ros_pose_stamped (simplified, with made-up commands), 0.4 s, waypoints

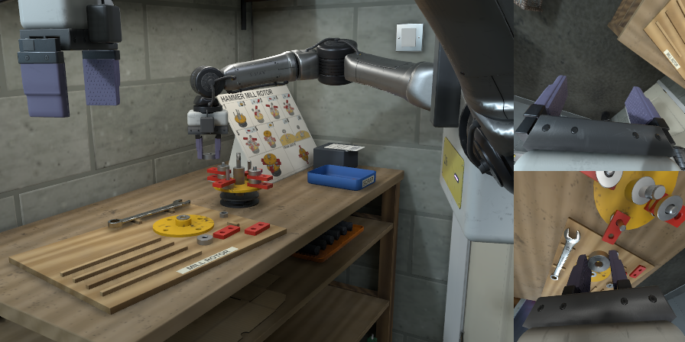R 601 -360 150, 1 0 -100, -97 -25 -1, 31. L 516 347 352, 0 0 -100, 0 -100 0, 94. Base. Camera 214 846 404, 21 -95 -23, -98 -21 -1
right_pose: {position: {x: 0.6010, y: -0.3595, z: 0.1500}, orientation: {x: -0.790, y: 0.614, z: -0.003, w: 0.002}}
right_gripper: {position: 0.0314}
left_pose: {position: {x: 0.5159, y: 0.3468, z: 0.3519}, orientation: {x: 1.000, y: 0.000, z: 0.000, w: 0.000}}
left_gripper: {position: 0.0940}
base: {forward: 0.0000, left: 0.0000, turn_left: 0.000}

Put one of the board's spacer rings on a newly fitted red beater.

right_pose: {position: {x: 0.5493, y: -0.4579, z: 0.1645}, orientation: {x: -0.630, y: 0.777, z: -0.001, w: 0.000}}
right_gripper: {position: 0.0000}
left_pose: {position: {x: 0.5157, y: 0.3466, z: 0.3517}, orientation: {x: 1.000, y: 0.000, z: 0.000, w: 0.000}}
